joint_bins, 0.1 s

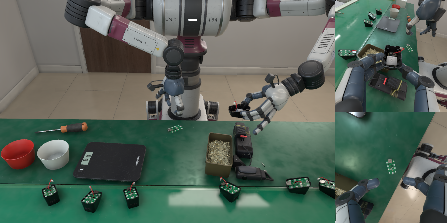R joints 113 26 63 118 -88 -66 -116, 440 -76 99, -1 1 -100, -91 -41 0, 48, tips 0 -34 129, 23 100 131, 0 32 131, -23 102 130. L joints 124 54 37 104 -4 -36 -8, 537 168 161, 9 -82 -56, -99 -15 7, 29, tips 0 23 144, 23 -24 146, 0 -23 146, -23 -80 145. Torso joints 177. Camera 1249 -93 655, -82 0 -57, -1 100 1

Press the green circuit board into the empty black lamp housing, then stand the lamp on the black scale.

124 126 125 126 123 131 125 98 128 128 128 128 128 128 128 128 128 128 128 128 129 128 128 129 128 128 128 29 128 128 128 128 128 128 128 128 128 128 128 128 127
